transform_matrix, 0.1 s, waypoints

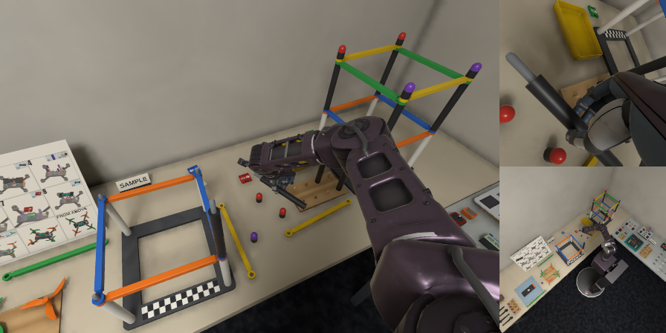R 536 -309 854, -19 1 -98, 47 -88 -10, 15, tips 13 25 104, 20 52 106, 5 52 105, -8 34 49, -18 33 44. Base. Head -23 47. Camera 125 -34 1480, 63 -26 -73, -39 -92 0
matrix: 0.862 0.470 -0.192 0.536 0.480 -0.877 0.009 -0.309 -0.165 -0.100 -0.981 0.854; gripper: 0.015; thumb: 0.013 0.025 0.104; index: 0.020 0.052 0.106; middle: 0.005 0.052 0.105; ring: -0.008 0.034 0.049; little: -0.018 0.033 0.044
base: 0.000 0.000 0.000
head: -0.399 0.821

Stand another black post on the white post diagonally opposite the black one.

matrix: 0.856 0.475 -0.202 0.536 0.487 -0.873 0.009 -0.308 -0.172 -0.107 -0.979 0.859; gripper: 0.001; thumb: 0.015 0.039 0.100; index: 0.019 0.045 0.103; middle: 0.004 0.045 0.102; little: -0.018 0.034 0.043
base: 0.000 0.000 0.001
head: -0.399 0.823
